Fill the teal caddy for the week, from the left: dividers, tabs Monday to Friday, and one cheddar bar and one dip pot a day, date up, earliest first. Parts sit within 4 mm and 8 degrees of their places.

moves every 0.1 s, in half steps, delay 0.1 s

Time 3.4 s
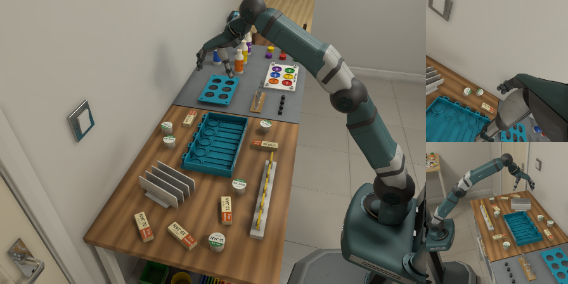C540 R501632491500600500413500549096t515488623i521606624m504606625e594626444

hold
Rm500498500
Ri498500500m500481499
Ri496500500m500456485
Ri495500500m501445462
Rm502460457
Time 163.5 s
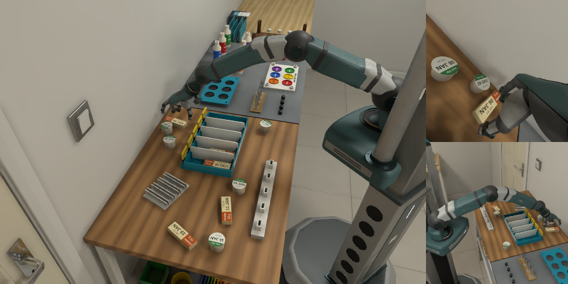C540 R464705529502600505403501523067t516503625i521542564m504627621e568614499

hold
R500500500
hold
hold
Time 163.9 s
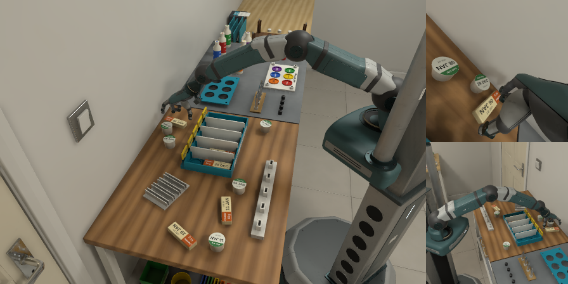C540 R464705529502600506403501523067t516503625i521542564m504627621e568614499

R498502501496506502500
R495506503493512504500
R490510503487518505500
R488514504485520506500
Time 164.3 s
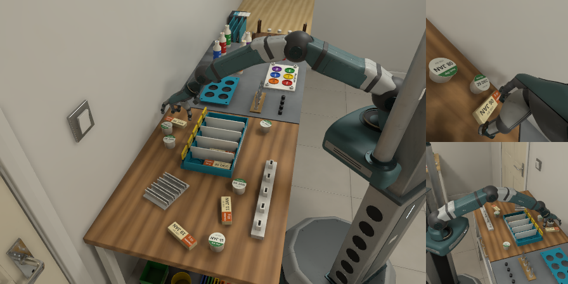C540 R463706529501600502404500528067t516503625i521542564m504627621e567616499

R492524502489516506500
R496532502
R498530501
R500524500
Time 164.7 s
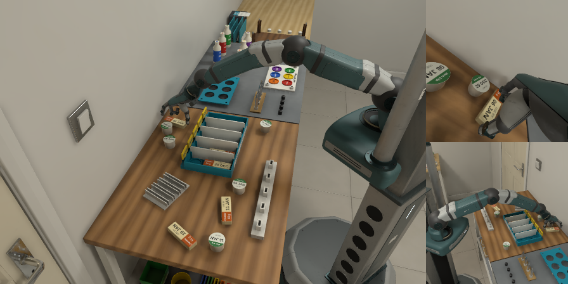C540 R461711529498600496407499537067t516503625i521542564m504627621e566620500

R500514500
hold
hold
hold
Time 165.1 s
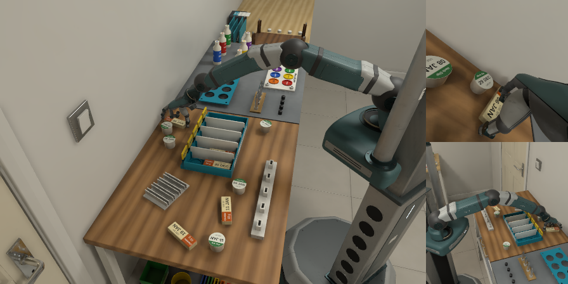C540 R461714529498600496407499537067t516503625i521542564m504627621e566622500

Rt500504500m500490503
hold
Rm500491502
Rm500496501
Rt500502500m500494501
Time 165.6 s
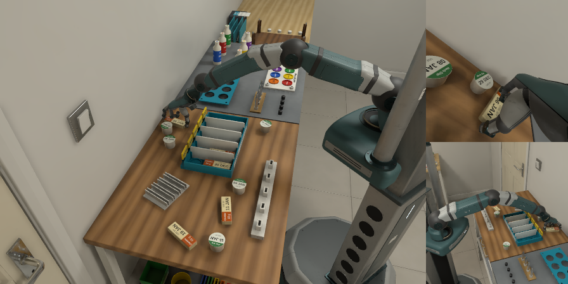C540 R461714529498600496407499537059t516505625i521542564m504617623e566622500

Rt499504500m500492502
Rt499505499m500491502
Rt499507499m500491503
Rt499510499
Rt500512500m501492503
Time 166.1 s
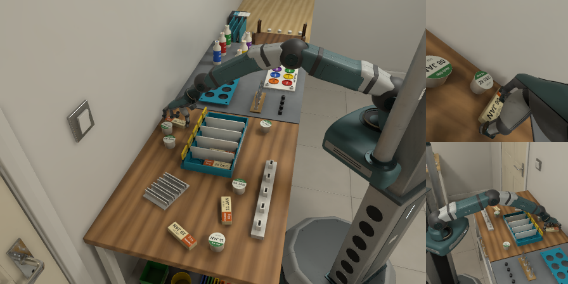C540 R461713529498600496407499537059t516505624i521542564m504615624e566622500

hold
hold
R500502500505492497500
R502502499511484494500
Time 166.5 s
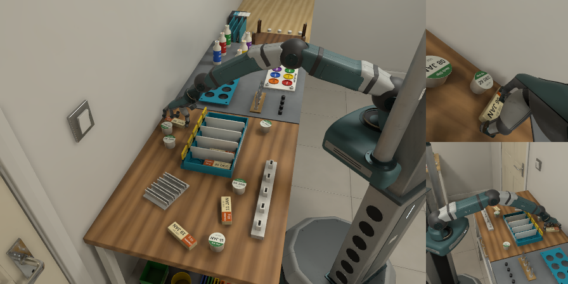C540 R461713530498600496407499536058t516507624i521542564m504616624e566622500

R502502499516476492500
R502504499520472492500
R502504499521468493500
R502502499521470493500
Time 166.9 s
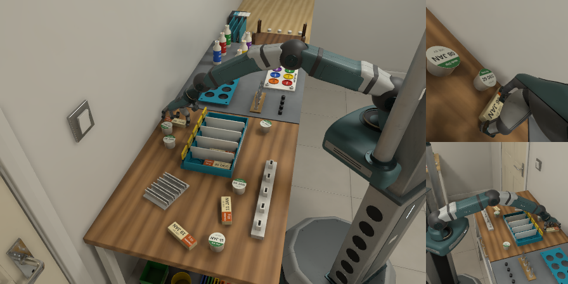C540 R461714530502600509402500519057t516507624i521542564m504617624e565622499

R502486499515476494500
R501464497512484496500
R501434497
R504414498
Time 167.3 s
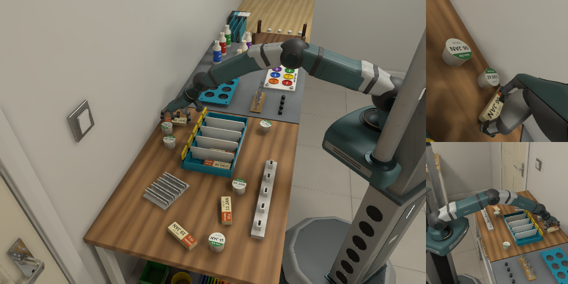C540 R462709530503598519400502504057t516507624i521542564m504617624e566618499

R515410490
R531416477496502500500
R555440458494504501500
R575466445492506502500
